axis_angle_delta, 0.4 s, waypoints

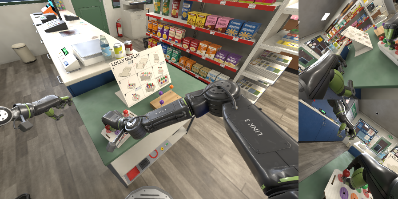R 405 213 871, 20 37 -91, 52 74 41, 10, tips 15 29 124, 15 63 125, 6 45 63, -10 43 56, -22 42 51. L 457 417 927, 33 -17 -93, -83 42 -37, 28, tips 16 -17 107, 16 -77 108, 6 -44 74, -10 -41 66, -22 -39 59. Base. Camera 102 5 1383, 69 2 -72, 2 -100 0

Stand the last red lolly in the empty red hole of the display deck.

right position: 0.0 0.0 0.0; gripper: 1.7; thumb: 0.0 -0.5 0.0; index: 0.0 0.7 0.0; middle: 0.0 -0.1 0.2; ring: 0.0 -0.1 0.1; little: 0.0 -0.1 0.0
left position: 0.0 0.0 0.0; gripper: 2.8; thumb: -0.1 0.0 0.0; index: 0.0 0.1 0.0; middle: 0.0 0.0 0.0; ring: 0.0 -0.1 -0.1; little: 0.0 0.0 0.0
base: 0.0 0.0 0.0
